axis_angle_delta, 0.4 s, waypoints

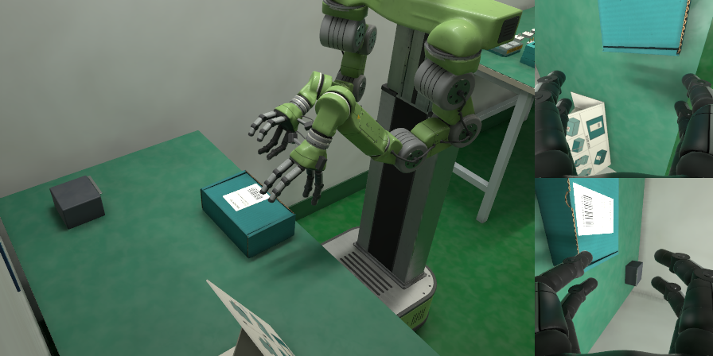R 445 -96 982, 90 13 -41, 41 6 91, 69, tips 19 -43 147, 18 42 147, -18 42 147, -18 -42 147. L 517 140 989, 47 -2 -88, -88 3 -47, 126, tips 19 74 146, 18 -74 147, -18 -74 146, -18 74 147. Base. Camera 1136 932 1830, -45 -65 -62, -83 56 1

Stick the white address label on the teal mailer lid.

done
